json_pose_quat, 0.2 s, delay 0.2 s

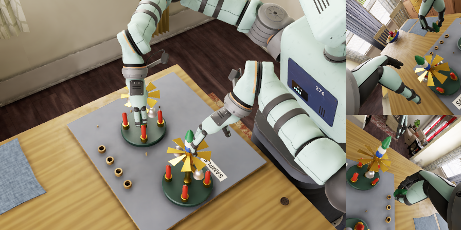R 565 -165 233, 0 0 -100, 48 88 1, 12, tips 13 27 104, 20 50 105, 5 53 106. L 467 16 272, 0 0 -100, -100 0 0, 81, tips 13 10 103, 18 -89 104, 3 -90 105. Camera 827 469 1049, -32 -56 -76, -87 49 0
{"right": {"position": [0.565, -0.165, 0.233], "rotation": [0.002, 0.248, 0.969, 0.002], "gripper": 0.012, "thumb": [0.013, 0.027, 0.104], "index": [0.020, 0.050, 0.105], "middle": [0.005, 0.053, 0.106]}, "left": {"position": [0.467, 0.016, 0.272], "rotation": [0.000, 0.707, -0.707, -0.001], "gripper": 0.081, "thumb": [0.013, 0.010, 0.103], "index": [0.018, -0.089, 0.104], "middle": [0.003, -0.090, 0.105]}}

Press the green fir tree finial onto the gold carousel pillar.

{"right": {"position": [0.528, -0.250, 0.272], "rotation": [-0.002, 0.365, 0.931, 0.002], "gripper": 0.000, "thumb": [0.015, 0.044, 0.098], "index": [0.018, 0.043, 0.102], "middle": [0.004, 0.042, 0.102]}, "left": {"position": [0.467, 0.016, 0.273]}}
